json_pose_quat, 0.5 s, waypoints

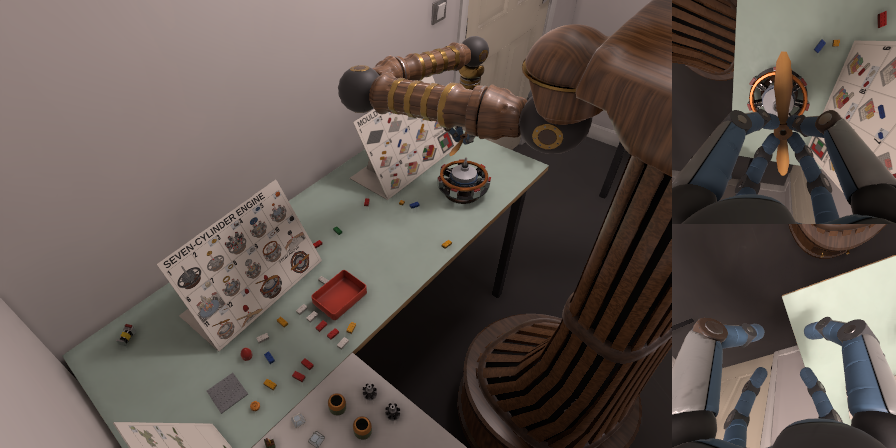R 529 -361 928, 0 0 -100, 77 64 0, 83, tips 0 -51 178, 52 0 179, 0 51 178, -52 0 179. L 544 8 1043, 1 1 -100, 31 95 1, 22, tips 0 19 179, 21 -1 178, 0 -22 178, -20 0 179. Base. Camera -408 981 1965, 64 -32 -70, -52 -85 -9
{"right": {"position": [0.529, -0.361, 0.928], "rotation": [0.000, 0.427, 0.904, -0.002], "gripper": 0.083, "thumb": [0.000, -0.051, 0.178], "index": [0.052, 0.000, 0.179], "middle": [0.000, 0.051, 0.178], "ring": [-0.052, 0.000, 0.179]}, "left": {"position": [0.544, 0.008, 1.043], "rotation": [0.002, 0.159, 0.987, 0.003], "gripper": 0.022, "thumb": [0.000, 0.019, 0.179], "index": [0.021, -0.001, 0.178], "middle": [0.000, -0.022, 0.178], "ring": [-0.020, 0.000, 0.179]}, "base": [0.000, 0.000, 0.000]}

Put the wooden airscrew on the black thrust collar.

{"right": {"position": [0.529, -0.360, 0.928], "middle": [0.000, 0.050, 0.178]}, "left": {"position": [0.536, -0.006, 0.984], "rotation": [0.003, 0.211, 0.977, -0.001], "gripper": 0.007, "thumb": [0.000, 0.011, 0.174], "index": [0.010, 0.001, 0.173], "middle": [-0.001, -0.011, 0.173], "ring": [-0.008, 0.000, 0.172]}, "base": [0.001, 0.001, 0.000]}
